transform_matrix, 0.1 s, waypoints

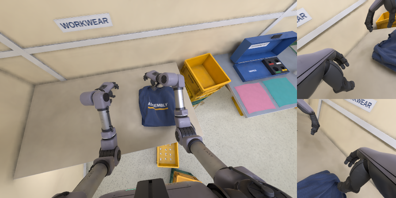R 589 -50 198, 6 17 -98, 86 48 14, 57, tips 15 11 124, 24 83 125, 5 83 125, -14 83 122, -36 83 110. L 546 197 188, 10 -12 -99, -94 30 -14, 47, tips 15 -16 124, 23 -78 125, 5 -78 125, -14 -78 122, -35 -78 110. Base. Camera 216 -6 834, 36 -4 -93, -11 -99 0
right matrix: -0.499 0.865 0.058 0.589 0.858 0.483 0.172 -0.050 0.121 0.136 -0.983 0.198; gripper: 0.057; thumb: 0.015 0.011 0.124; index: 0.024 0.083 0.125; middle: 0.005 0.083 0.125; ring: -0.014 0.083 0.122; little: -0.036 0.083 0.110
left matrix: -0.316 -0.943 0.102 0.546 -0.945 0.304 -0.123 0.197 0.085 -0.135 -0.987 0.188; gripper: 0.047; thumb: 0.015 -0.016 0.124; index: 0.023 -0.078 0.125; middle: 0.005 -0.078 0.125; ring: -0.014 -0.078 0.122; little: -0.035 -0.078 0.110
base: 0.000 0.000 0.000

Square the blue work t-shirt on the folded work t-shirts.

right matrix: -0.499 0.865 0.058 0.589 0.858 0.484 0.172 -0.050 0.121 0.135 -0.983 0.198; index: 0.023 0.083 0.125; little: -0.036 0.084 0.110
left gripper: 0.046; index: 0.023 -0.077 0.125; middle: 0.005 -0.077 0.125; ring: -0.013 -0.078 0.122; little: -0.034 -0.079 0.110
base: -0.001 -0.002 0.002
